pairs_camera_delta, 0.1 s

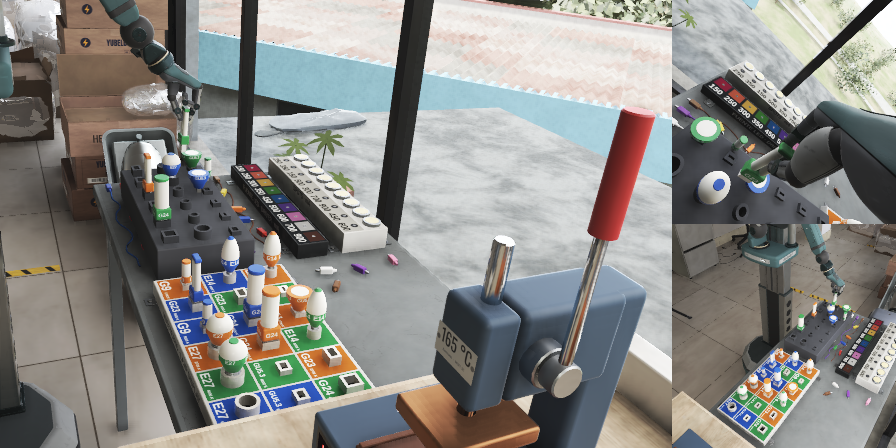R -379 -272 1707, -9 90 42, 92 -9 39, 0, tips 15 36 123, 17 55 125, 7 45 64. Base. Camera 787, 10 -90 -42

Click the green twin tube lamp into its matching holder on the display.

position x=+0 y=+0 z=+0 thumb thumb_x=+0 thumb_y=+5 thumb_z=-2 index index_x=+1 index_y=-5 index_z=-2 middle middle_x=+0 middle_y=+0 middle_z=+0 | base forward=+40 left=+0 turn_left=+0.1
